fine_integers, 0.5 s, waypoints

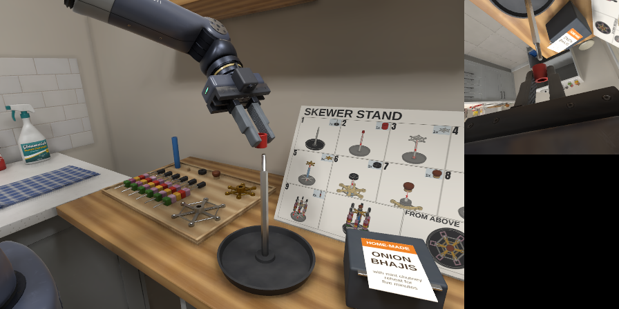R 461 -260 1166, -16 -65 -74, 97 -24 0, 20. Base. Camera 103 -505 1272, 72 63 -30, 64 -76 -5
46133,-25970,116627,20313,15836,-7883,2033,0,0,0

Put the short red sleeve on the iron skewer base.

46528,-26426,100674,20311,15839,-7881,1044,13,19,4
